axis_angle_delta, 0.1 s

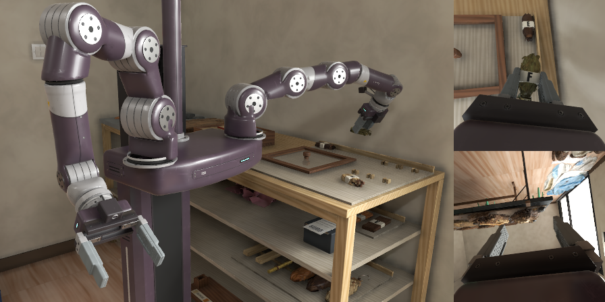R 295 -430 923, 86 -12 -50, 13 99 -2, 94. L 205 763 969, -53 25 -81, 44 90 0, 39. Base. Camera 799 -792 1277, -62 75 -25, 77 64 1

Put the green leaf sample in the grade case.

right position: 0.1 0.0 0.0; rotation: 0.84 0.55 0.01 0.1
left position: 0.1 0.0 0.0; gripper: 3.1
base: -0.3 0.0 0.5
